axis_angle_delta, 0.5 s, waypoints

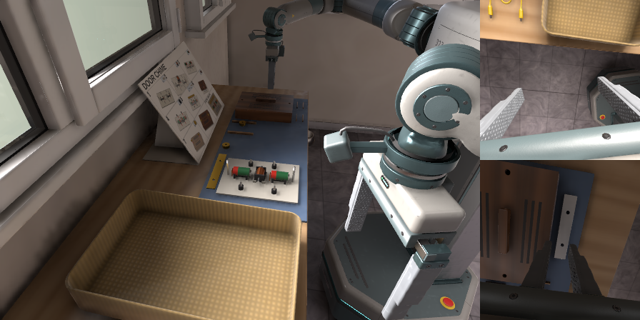R 500 -481 834, 0 1 -100, -22 -97 -1, 30. L 503 485 975, 0 0 -100, 0 -100 0, 128. Base. Camera 704 732 1351, -5 -80 -60, -100 6 0

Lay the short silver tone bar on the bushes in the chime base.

right position: 0.0 -0.6 -6.3; rotation: -0.36 0.03 -0.93 1.0
left position: 0.0 0.0 0.0; rotation: -0.90 0.42 -0.10 0.1
base: 0.0 0.0 0.0
